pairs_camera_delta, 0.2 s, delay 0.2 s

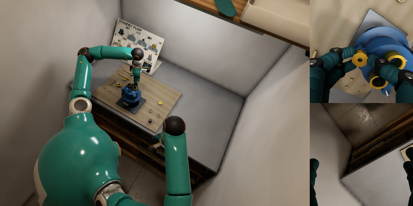R 39 210 822, -11 57 82, -49 -75 45, 126, tips 0 -75 146, 12 74 147, -12 74 147. L -122 -140 1258, -11 57 82, -6 82 -57, 14, tips 0 16 145, 12 -16 146, -12 -14 146. Base. Camera 1145, 11 -57 -82

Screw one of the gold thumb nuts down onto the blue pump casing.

R: position x=+0 y=+0 z=+0 | L: position x=+0 y=-1 z=+1 rotation rx=-5.9 ry=+31.6 rz=+45.7 grip=-14 thumb thumb_x=+0 thumb_y=-13 thumb_z=-5 index index_x=+0 index_y=+8 index_z=-3 middle middle_x=+0 middle_y=+10 middle_z=-4 | base forward=+0 left=+0 turn_left=+0.0
